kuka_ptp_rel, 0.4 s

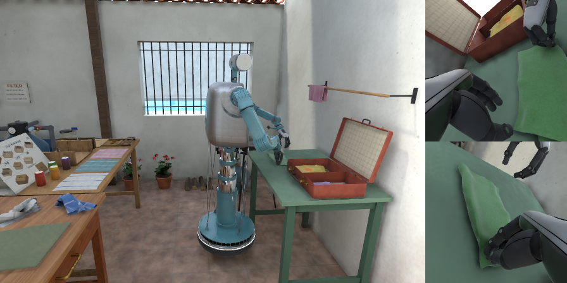R joints 24 30 -65 102 15 -50 27, 370 -60 20, 0 0 -100, 77 64 0, 0, tips 16 48 123, 25 51 125, 6 47 124. L joints 58 41 -82 87 75 -37 -19, 477 139 91, 1 0 -100, -50 87 0, 34, tips 15 -22 124, 21 -71 125, 4 -71 126. Torso joints 400. Base. Camera -273 -1755 682, 9 96 -27, 100 -9 0

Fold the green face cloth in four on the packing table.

L: PTP_REL {A1 -0.20, A2 -1.68, A3 0.09, A4 -3.46, A5 6.21, A6 -0.63, A7 -10.08}
L: GRIP(36.1)
L: SET_thumb({thumb_x 0.0, thumb_y 1.1, thumb_z 0.0})
L: SET_index({index_x 0.0, index_y -1.2, index_z 0.0})
L: SET_middle({middle_x 0.0, middle_y -1.1, middle_z 0.0})
